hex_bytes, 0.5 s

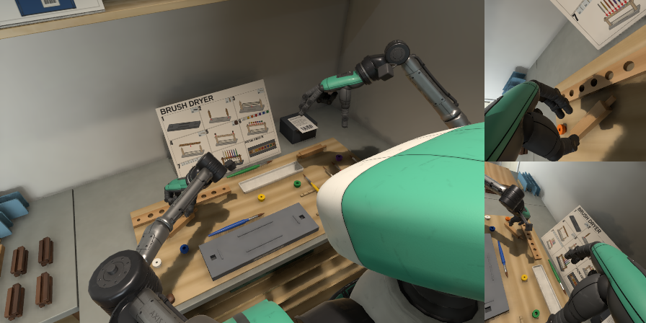R 199 436 660, -22 97 -11, -92 -17 36, 96, tips 15 -12 123, 23 106 124, 6 106 125, -10 40 66, -21 39 60. L -217 676 554, -24 93 -29, 75 -1 -66, 32, tips 15 -23 124, 24 -69 125, 6 -71 125, -10 -40 66, -22 -39 59. Base. Camera 763, -3 66 75, 100 5 0

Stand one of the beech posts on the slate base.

80483B80B8018017E100080080080080080080080080080080080080080080080086378B9987DC7A67BEACA8008047FF8007E38008007F27FD80080180E80B800802800800800
